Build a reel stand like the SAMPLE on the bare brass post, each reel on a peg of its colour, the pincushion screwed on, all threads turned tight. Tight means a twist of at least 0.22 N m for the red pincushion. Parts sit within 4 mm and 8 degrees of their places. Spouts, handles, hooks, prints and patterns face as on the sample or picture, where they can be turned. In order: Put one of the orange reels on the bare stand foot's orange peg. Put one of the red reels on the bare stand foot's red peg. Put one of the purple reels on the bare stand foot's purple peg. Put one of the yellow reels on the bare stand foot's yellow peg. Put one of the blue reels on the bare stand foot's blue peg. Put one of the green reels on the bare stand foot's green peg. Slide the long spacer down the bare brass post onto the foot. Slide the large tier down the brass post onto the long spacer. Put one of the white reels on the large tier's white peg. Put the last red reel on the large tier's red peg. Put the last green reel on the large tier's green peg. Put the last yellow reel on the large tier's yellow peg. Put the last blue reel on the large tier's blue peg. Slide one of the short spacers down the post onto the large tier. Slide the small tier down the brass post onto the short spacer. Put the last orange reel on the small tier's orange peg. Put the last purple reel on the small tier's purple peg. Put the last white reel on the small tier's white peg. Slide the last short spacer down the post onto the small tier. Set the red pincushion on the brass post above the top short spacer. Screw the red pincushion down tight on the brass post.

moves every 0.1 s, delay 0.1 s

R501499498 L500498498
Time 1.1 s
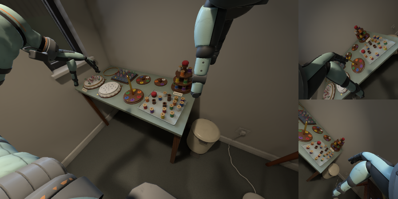C545 R521518283500600500548500588080t513490603i518589604m503590605e578479230 L436543331500600500452500412080t513510603i518411604m503410605e377541275 E529534

B501502500
B502508500
L500499500 B505517500
R497499501 B507525500
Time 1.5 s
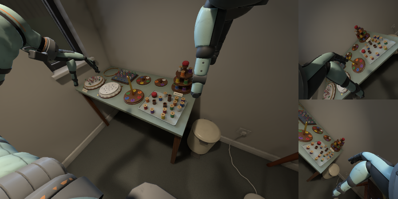C545 R521518283500600500548500588080t513490603i518589604m503590605e578480231 L436542332500600500452500412080t513510603i518411604m503410605e376541275 E529534

B509533500
B511540500
B513546500
B515552500
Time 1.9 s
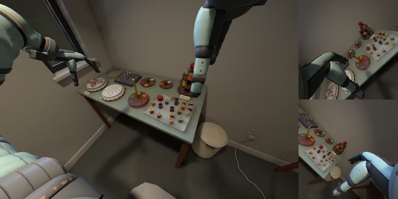C545 R521518283500600500548500588080t513490603i518589604m503590605e578479231 L436543332500600500452500412080t513510603i518411604m503410605e376541275 E529534

B517557499
B518561499
B518563500
B518565500
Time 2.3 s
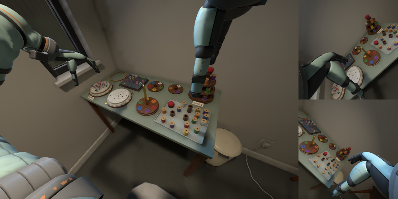C545 R521518283500600500547500588080t513490603i518589604m503590605e580479228 L436543332500600500452500412080t513510603i518411604m503410605e379541272 E529534

B518566500
B519566500
B518564500
B517562500
